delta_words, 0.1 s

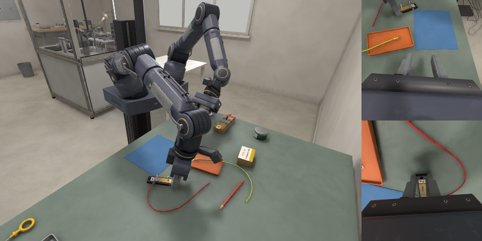R -7 474 419, -20 98 4, -15 1 -99, 24. L 64 401 659, -50 67 -54, -73 0 68, 42. Camera 489, 1 51 86, 100 -2 0

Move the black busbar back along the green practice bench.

R away 1 open 18 L right 0
